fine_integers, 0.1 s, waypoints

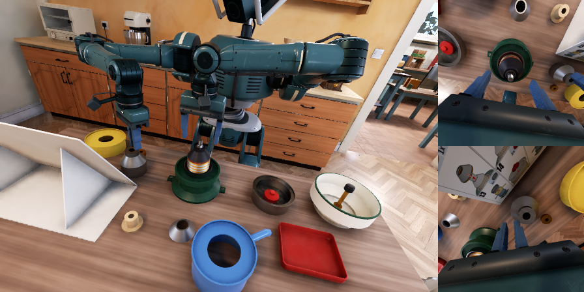R 395 -255 130, 5 4 -100, -59 -80 -6, 14. L 379 -60 193, 0 0 -100, 0 -100 0, 82. Base. Camera 852 40 481, -84 -8 -54, -17 98 13
39484,-25526,13045,-29337,9678,-574,1389,37932,-6005,19320,31400,23,-52,8199,0,0,0

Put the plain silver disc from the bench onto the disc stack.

39499,-25523,13026,-29384,9672,-522,1389,37784,-6009,16021,31392,-7,16,8199,31,-39,-2
